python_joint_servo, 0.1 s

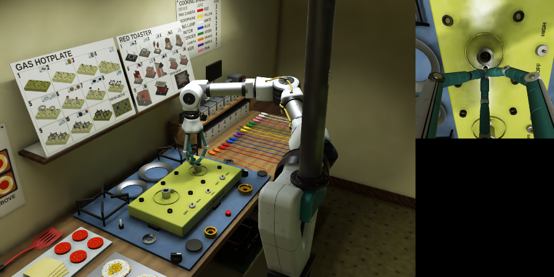R joints 115 59 -115 83 -79 86 55, 565 -361 128, -1 -1 -100, -84 54 0, 3, tips 0 -6 199, 8 5 199, -7 4 199. Torso joints 342. Base. Camera -216 776 914, 48 -76 -44, -85 -53 -1
arm.servo_j([2.000, 1.027, -2.002, 1.454, -1.374, 1.505, 0.952])
arm.gripper.move(0.003)
arm.move_thumb(0.000, -0.006, 0.199)
arm.move_index(0.008, 0.005, 0.199)
arm.move_middle(-0.007, 0.004, 0.199)
torso.move(0.342)
base.move(0.000, 0.000, 0.000)

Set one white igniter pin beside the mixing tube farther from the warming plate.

arm.servo_j([1.988, 1.034, -2.000, 1.461, -1.376, 1.489, 0.946])
arm.gripper.move(0.000)
arm.move_thumb(0.000, -0.002, 0.198)
arm.move_index(0.003, 0.001, 0.197)
arm.move_middle(-0.001, 0.000, 0.197)
